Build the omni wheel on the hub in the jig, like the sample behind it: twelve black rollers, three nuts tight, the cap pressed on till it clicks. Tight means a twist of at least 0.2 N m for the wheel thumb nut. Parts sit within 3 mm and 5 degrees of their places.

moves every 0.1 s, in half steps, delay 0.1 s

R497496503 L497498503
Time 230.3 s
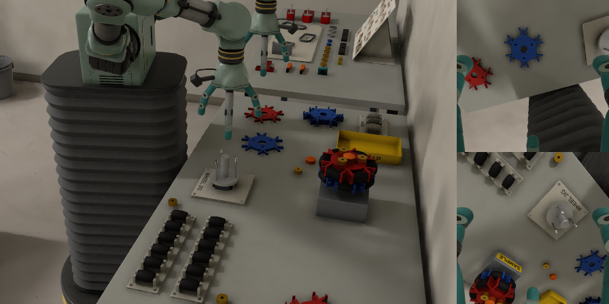C529 R502637539500600500504500600142t500418647i571541647m429541647e441554513 L527630621500600500496500400142t500582647i571459647m429459647e513582689

B500500496
B500500486
R497498501 B499500471
B499500457
B499500444
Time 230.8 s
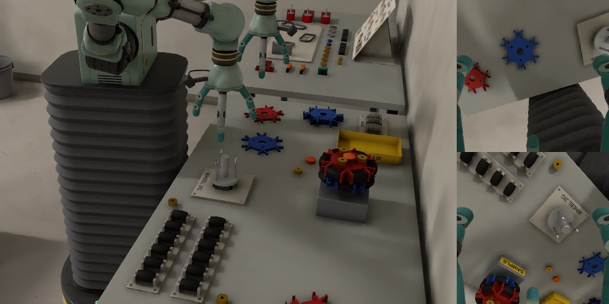C529 R497637535499600500509500600142t500418647i571541647m429541647e436554512 L526630615500600500491500400142t500582647i571459647m429459647e515582685

B499500434
B498501426
R498496504 B498501422
B499501420
B499500422
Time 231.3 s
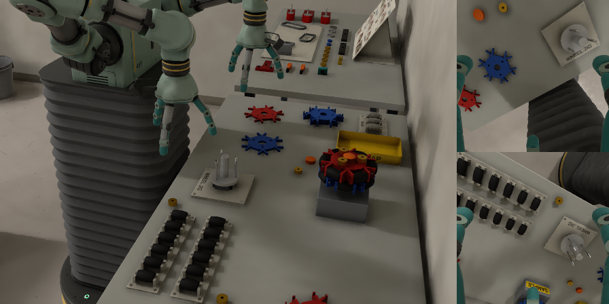C529 R469637518500600500533500594142t500418647i571541647m429541647e406554511 L516630589500600500467500405142t500582647i571459647m429459647e523582661

B499500426
B498500434
B499500444
B499500456
B500500470
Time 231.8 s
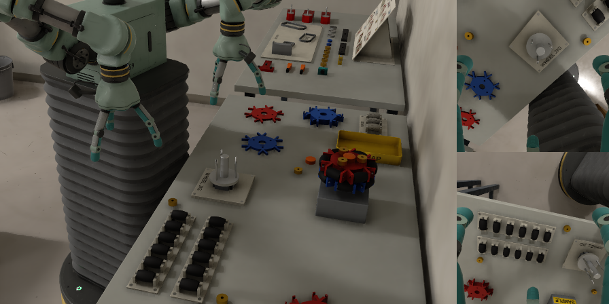C529 R439637509500600500554500584142t500418647i571541647m429541647e375554517 L502630567500600500446500416142t500582647i571459647m429459647e525582634

B499500485
hold
L501498503
hold
hold
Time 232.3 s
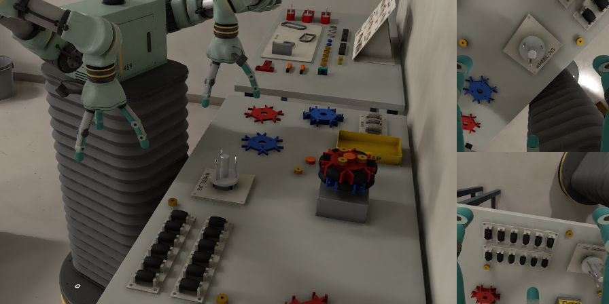C529 R434637509500600500557500582142t500418647i571541647m429541647e369554519 L499630564500600500443500418142t500582647i571459647m429459647e525582628

hold
hold
R496496500500502500500
R492494494501506498500
R484492487500510496500
R478490480500514494500
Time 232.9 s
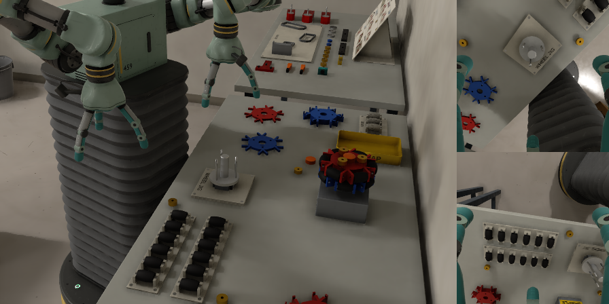C529 R434637508500600500558500582142t500418647i571541647m429541647e368554519 L499630563500600500443500418142t500582647i571459647m429459647e524582628

R470488472501516492500
R464490467504520491500
R459490463505522489500
R454494461507526488500e440544494
R450498459509528489500e436554493 L500498504
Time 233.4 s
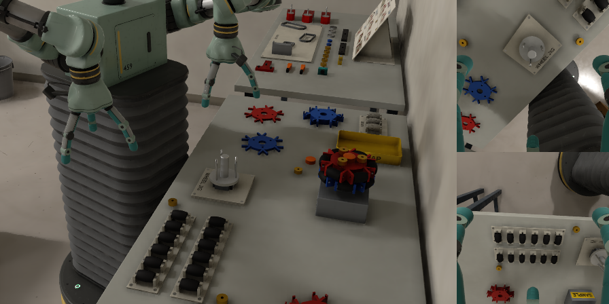C529 R429636503505600502566495575142t500418647i571541647m429541647e360558520 L499630563500600500443500418142t500582647i571459647m429459647e524582628

R445504460512530488500e431564493
R445512461514532487500e434572492
R446520464517532485500e434580492
R451528466520530484500e440590488
R460536472522528483500e448598485
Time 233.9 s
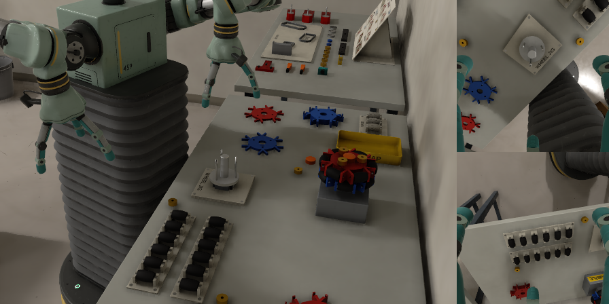C529 R419637495515599508578483560142t500418647i571541647m429541647e346570519 L499630563500600500443500418142t500582647i571459647m429459647e525582628

R471546477525524482500e458608480
R481552483529522484500e471612477
R496558490530518485500e489618469
R512562497531514487500e504622465
R530562502531508487500e522622459
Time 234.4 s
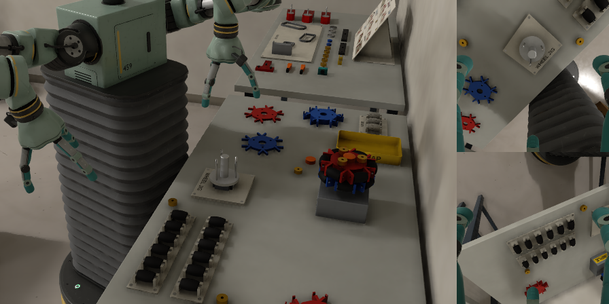C529 R414645490529594520584465542142t500418647i571541647m429541647e337589516 L499630563500600500443500418142t500582647i571459647m429459647e525582628

R546560509532504490500e536616455
R562554513530498491500
R575546518528494495500
R587538521526490496500e586584451 Le497500497
R594528524522486499500e599570451
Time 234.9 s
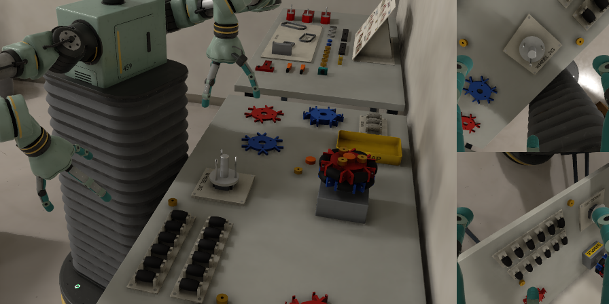C529 R422656491536585538582452531142t500418647i571541647m429541647e343609509 L499630563500600500443500418142t500582647i571459647m429459647e525582629

R600516525519484501500e609550453
R603506524511480505500e617530454
R597500517500476506500e617516460
R588498507486472507500e612496465
R577496491475470509500e605484473
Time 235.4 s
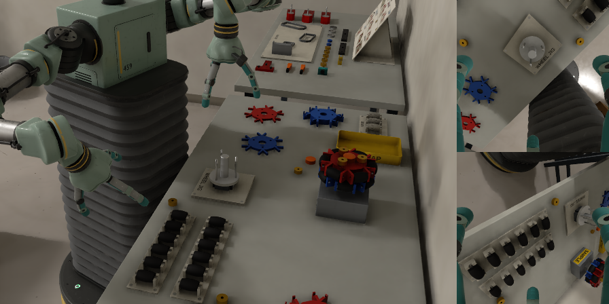C529 R440661495530580551579449534142t500418647i571541647m429541647e362619500 L499630563500600500443500418142t500582647i571459647m429459647e525581629

R566494478464468509500e596472478
R557488468459468509500e590460482
R549482462455468509500e582456485
R544476458455470509500e575452492
R538468457457472510500e567448496
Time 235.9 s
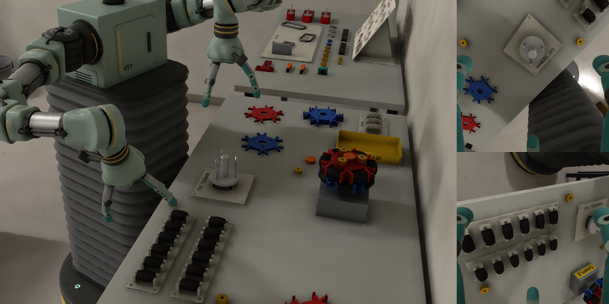C529 R453660491516591539572463558142t500418647i571541647m429541647e379614496 L499630563500600500443500418142t500582647i571459647m429459647e525581629

R531464457459474511500
R526460459461478510500
R521458461466482509500
R518458467468484508500
R514462471473486508500e533460505
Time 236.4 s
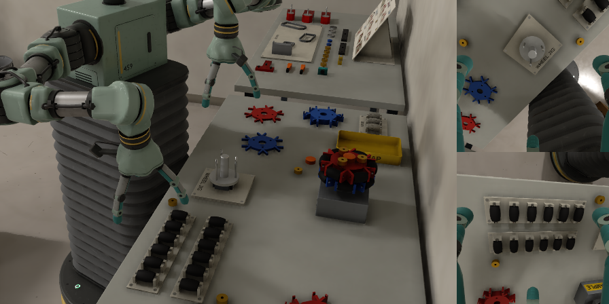C529 R459655481505599516563484576142t500418647i571541647m429541647e389605496 L499630564500600500443500418142t500582647i571459647m429459647e524581629

R510466476477490508500
R508472482482492506500
R505480489488496503500
R502486494
hold
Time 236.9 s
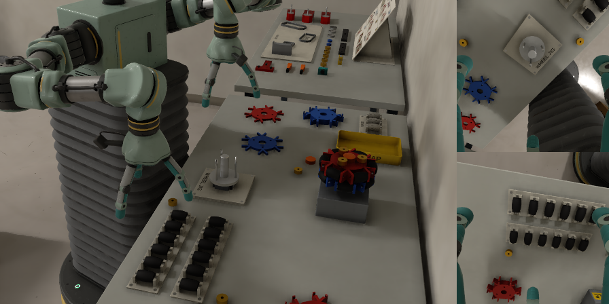C529 R461649476500600502558498582142t500418647i571541647m429541647e394599496 L499630564500600500443500418142t500582647i571459647m429459647e524581628

hold
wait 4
R498496506
R497494507
hold
hold
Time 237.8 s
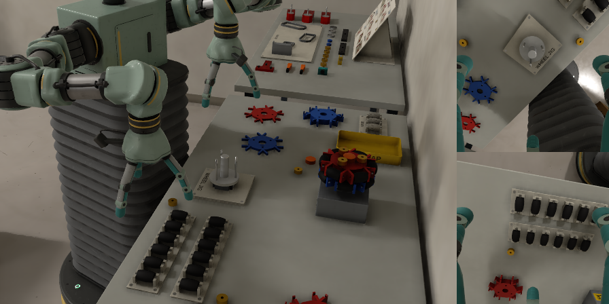C529 R461648475500600500557500582142t500418647i571541647m429541647e394598497 L499630563500600500443500418142t500582647i571459647m429459647e524581628

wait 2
R500512500500496500500t500507500i494496500m506496500 L498510504500496500500t500492500i493504500m507504500
R498530495500490500500t500512500i490494500m510494500 L496524505500492500500t500488500i489506500m511506500
R497566488500480500500t500511500i490494500m510494500 L492554508500484500500t500489500i490506500m510506500
R494600478500472500500t500509499i491495499m509495499 L490582509500476500500t500491500i491505500m509505500
R491634470500464500500t500506500i491495500m509495500 L486616512500468500500t500494500i496502500m504502500
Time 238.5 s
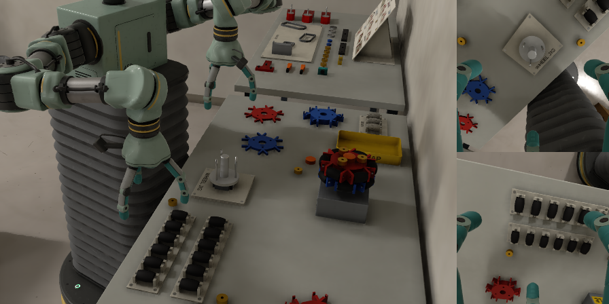C529 R461652475500600500554500584126t500429647i561535647m439535647e393600496 L499633564500600500446500416125t500571647i561465647m439465647e525584628

R491654466498460499500t500505500i490495500m510495500 L484638513498460499500t500495500i496502500m504502500e522614490
R489652469498462499500t500506500i490494500m510494500 L483640515498460499500t500501500i497502500m503502500
R491636475498468499500t500507500i490494500m510494500 L484628513498462499500t500494501i483510500m517510500
R494602484498478499500t500508500i490494500m510494500 L486598512498470499500t500498500i499501500m501501500
R495568491498486499500t500508500i490494500m510494500 L490570509500478500500t500493500i492505500m508505500
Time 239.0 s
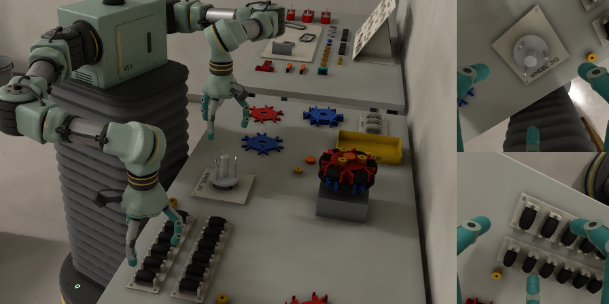C529 R459679469500600500533500594097t500439647i547527647m453527647e394613496 L496656565500600500466500406108t500565647i552470647m448470647e529602627

R496536498t500508500i490494500m510494500 L492540508t500501499i507496499m493496499
Rt500508500i490494500m510494500
Rt500508500i489494500m511494500
R499498502500500500500t500511500i489494500m511494500
Rt500512500i490495500m510495500
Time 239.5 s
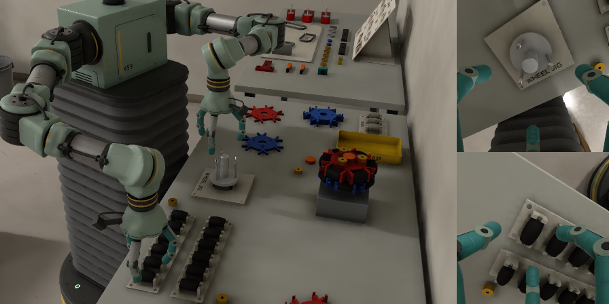C529 R459688467500600500527500596066t500452647i533519647m467519647e395617496 L495666566500600500476500403108t500562647i553469646m447469646e530609627

Rt500512500i495497500m505497500 L499498502
Rt500512500i497498500m503498500
Rt500501499i497498499m503498499
Rt500505498i492495497m508495497
Rt500511496i484490493m516490493
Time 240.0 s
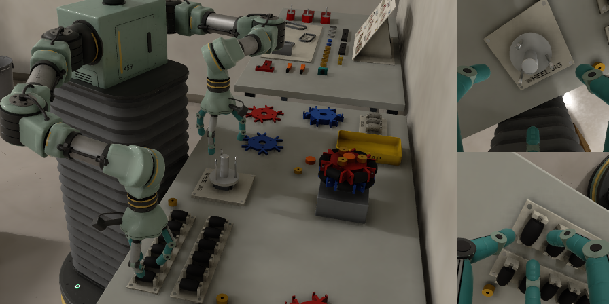C529 R459688467500600500527500596041t500468647i523513647m477513647e395617496 L495666566500600500476500403109t500563647i554469646m446469646e530609627

Rt500503501i502501501m498501501
Rt500501502 L500498504
Rt500499502 L508500512
L518502525
L536506548500498500500
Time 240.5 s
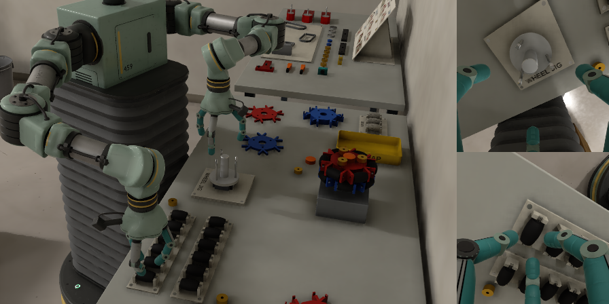C529 R459688467500600500527500596036t500472647i522512647m478512647e395617496 L495666566500600500476500403109t500563647i554469646m446469646e530609627

L557510572
R500496504 L581514601500496500500
L600520623500496500500e559518638
L613524639500494500500
L619526646500494500500
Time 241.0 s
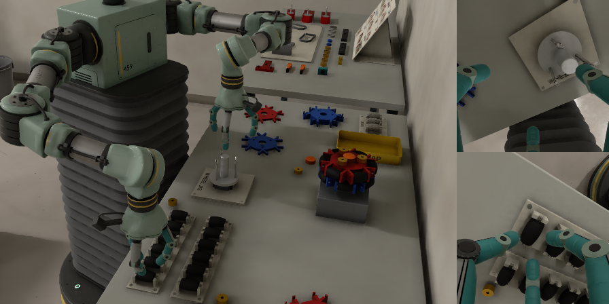C529 R459688467500600500527500596037t500473646i523513647m477513647e395617496 L506668579500600500477500403109t500563647i554469646m446469646e537610642

L620526648500494500500
L619526650500494500500
L619526650
L621528651500494500500
L621528651
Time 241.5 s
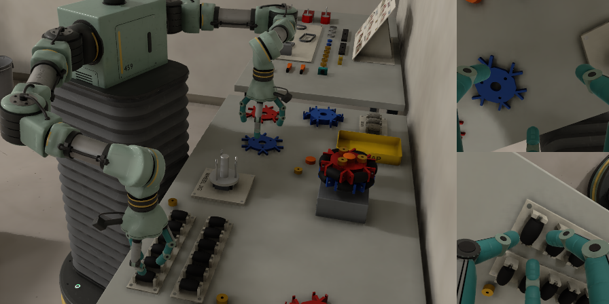C529 R459688467500600500527500596037t500473646i523513647m477513647e395617496 L529673606500600500481500402109t500563647i554469646m446469646e544613675

L622528649500494500500
L622528649
L622528649500494500500
L622528649501494498500
L621528651501494498500
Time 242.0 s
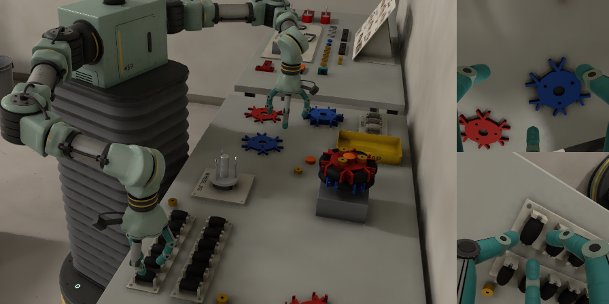C529 R459688467500600500527500596037t500473646i523513647m477513647e395617496 L552679633500600499484499401109t500563647i554469646m446469646e540613703

L621528651501494498500
L621528651
L616532642500494500500
L607536632
L588540611501496498500
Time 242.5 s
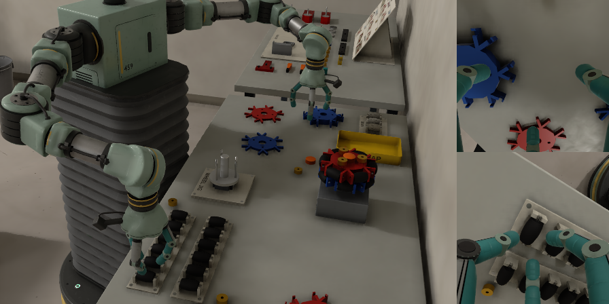C529 R459688467500600500527500596037t500473646i523513647m477513647e395617496 L575685661499600499487499401109t500563647i554469646m446469646e534615718

L568542587
L543536557501498498500
R497498501 L525530534
L511518515
hold
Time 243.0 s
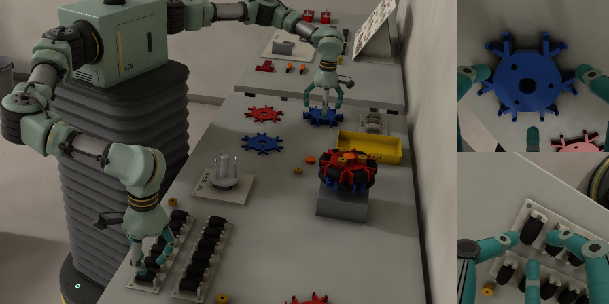C529 R459688467500600500527500596037t500473646i523513647m477513647e395617496 L588693677499600500489500401109t500563647i554469646m446469646e533618719

hold
hold
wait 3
L496494498
hold
hold
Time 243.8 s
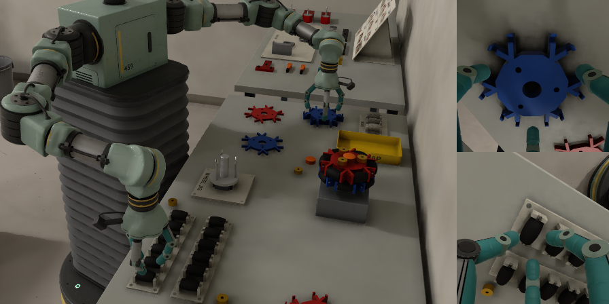C529 R459688467500600500527500596037t500473646i523513647m477513647e395617496 L588694677500600500489500401109t500563647i554469646m446469646e533618719

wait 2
L497498501
L499502502
L501506503
L501510503
L501512503
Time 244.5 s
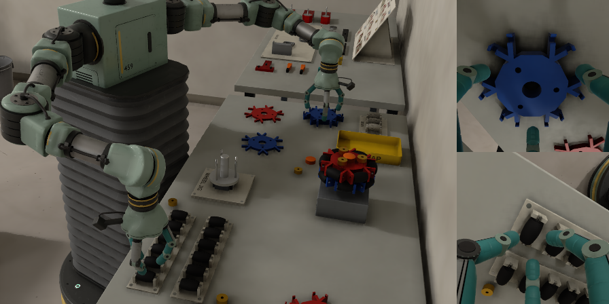C529 R459688467500600500527500596037t500473646i523513647m477513647e395617496 L588694678500600500490500401109t500563647i554469646m446469646e533618719

L499512502
L497512501
L497514501
L497514501
L498512499
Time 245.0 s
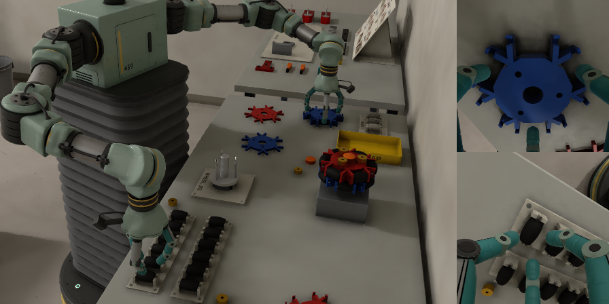C529 R459688467500600500527500596037t500473646i523513647m477513647e395617496 L589697678500600500489500401109t500563647i554469646m446469646e533619718

L498508499
hold
hold
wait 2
Lt500489500i493504500m507504500
Lt500485500i489506500m511506500
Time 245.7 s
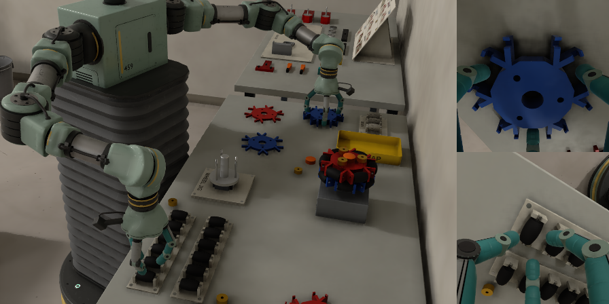C529 R459688467500600500527500596037t500473646i523513647m477513647e395617496 L589699678500600500489500401109t500563647i554469646m446469646e533620718

Li489506500m511506500
Lt500495500i495503500m505503500
Lt500505500i495503500m505503500
Lt500493499i480512497m520511497
L497498501t500480497i467519492m533519492
